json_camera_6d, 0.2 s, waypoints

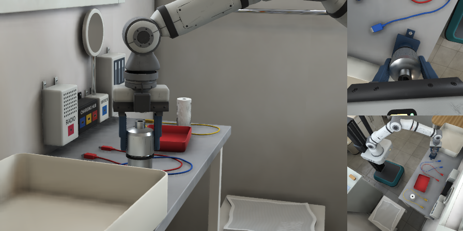R -69 59 1194, -2 97 23, 99 -1 14, 57. Camera 429, 2 -97 -23
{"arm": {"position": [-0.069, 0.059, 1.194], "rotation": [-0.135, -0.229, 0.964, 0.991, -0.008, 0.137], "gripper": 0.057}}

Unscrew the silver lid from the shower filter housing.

{"arm": {"position": [-0.070, 0.059, 1.194], "rotation": [-0.603, -0.189, 0.775, 0.798, -0.125, 0.590], "gripper": 0.048}}
